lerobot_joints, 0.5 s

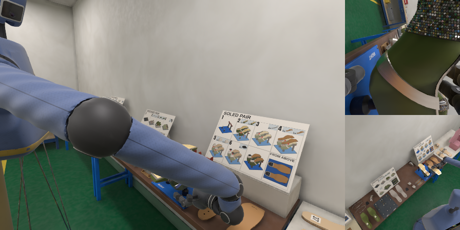R joints 78 50 -114 61 -49 93 23, 758 -376 102, -27 96 -9, 23 15 96, 113, tips 0 -69 176, 15 67 178, -15 66 178. Torso joints 743. Base. Camera 464 -1005 537, 36 91 -19, 93 -37 3
{"j1.pos": 77.7, "j2.pos": 49.6, "j3.pos": -113.9, "j4.pos": 60.6, "j5.pos": -49.0, "j6.pos": 93.1, "j7.pos": 22.8, "grip.pos": 74, "thumb_x.pos": 0.0, "thumb_y.pos": -68.5, "thumb_z.pos": 176.1, "index_x.pos": 15.2, "index_y.pos": 67.1, "index_z.pos": 178.1, "middle_x.pos": -15.2, "middle_y.pos": 66.2, "middle_z.pos": 178.0, "t1.pos": 742.6, "forward.pos": 0.0, "left.pos": 0.0, "turn_left.pos": 0.0}

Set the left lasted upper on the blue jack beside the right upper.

{"j1.pos": 83.0, "j2.pos": 48.8, "j3.pos": -123.7, "j4.pos": 56.0, "j5.pos": -43.4, "j6.pos": 98.2, "j7.pos": 24.5, "grip.pos": 74, "thumb_x.pos": 0.0, "thumb_y.pos": -68.8, "thumb_z.pos": 176.1, "index_x.pos": 15.2, "index_y.pos": 67.6, "index_z.pos": 177.5, "middle_x.pos": -15.2, "middle_y.pos": 66.6, "middle_z.pos": 178.0, "t1.pos": 742.8, "forward.pos": 0.0, "left.pos": 0.0, "turn_left.pos": 0.0}
